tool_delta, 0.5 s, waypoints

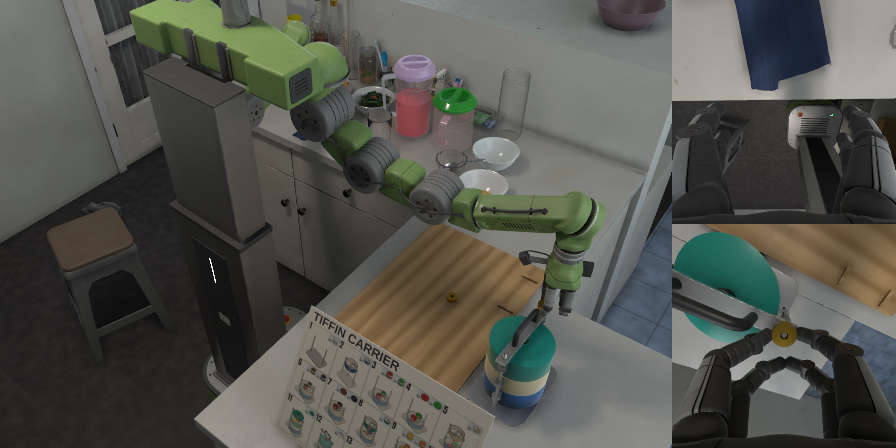R 417 1048 906, 0 100 0, 26 0 97, 22, tips 18 -18 146, 18 20 147, -18 7 143, -18 -5 143. L -160 1102 1852, 0 100 0, 75 0 -66, 126, tips 18 74 147, 18 -74 147, -18 -74 147, -18 74 147. Base. Camera 1253, -3 66 75, 100 5 0

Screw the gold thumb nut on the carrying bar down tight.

R506514500500500400506t500496500i500504500m500503500r500496500 L500500500500500500500 B500500500
